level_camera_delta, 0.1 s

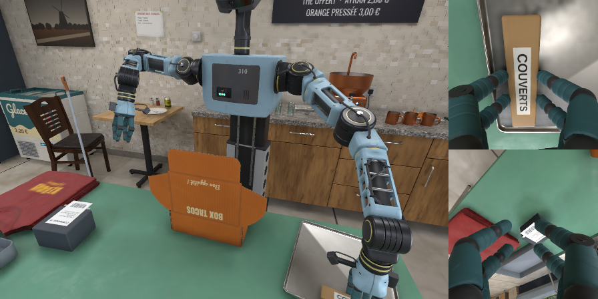R -379 317 801, -15 94 -31, 59 -17 -79, 28, tips 18 -22 131, 19 22 131, -19 22 131, -19 -22 131. L 335 564 354, 1 100 0, 44 0 90, 34, tips 19 24 130, 19 -26 131, -19 -25 131, -19 25 131. Base. Camera 1364, 1 41 91, 100 -2 0

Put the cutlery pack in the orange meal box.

R500500500500500500499t500499500i500500500m500500500r500499500 L497453504500500500485t500491497i500516495m500517495r500484495 B500500500
